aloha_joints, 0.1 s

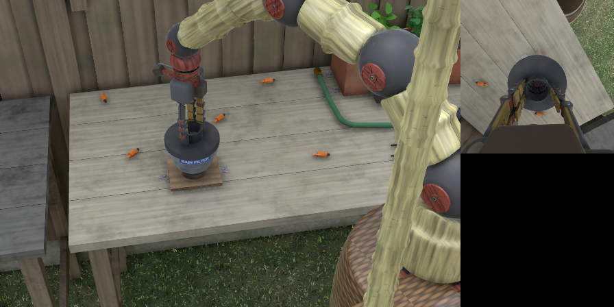R joints -13 45 26 62 0 47 157, 736 167 158, 0 0 -100, -59 80 0, 53. Torso joints 420. Camera -471 724 1316, 64 -36 -68, -49 -87 -1
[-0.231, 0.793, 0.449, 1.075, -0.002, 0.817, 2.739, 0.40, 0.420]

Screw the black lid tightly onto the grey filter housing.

[-0.231, 0.792, 0.450, 1.078, -0.004, 0.818, 2.755, 0.64, 0.420]
